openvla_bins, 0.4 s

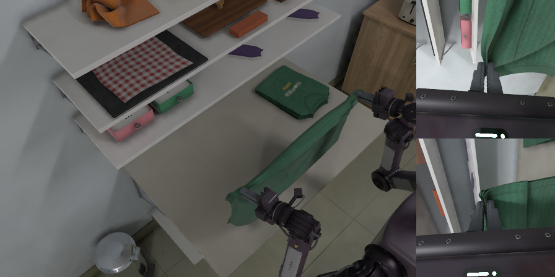R 575 -164 1367, -62 -39 68, 23 74 64, 5. L 116 172 1144, -70 -34 63, 22 74 64, 4. Base. Camera 1495, -6 -61 -79

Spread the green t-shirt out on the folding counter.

129 111 104 136 122 132 0 129 111 104 136 122 132 0 128 128 128
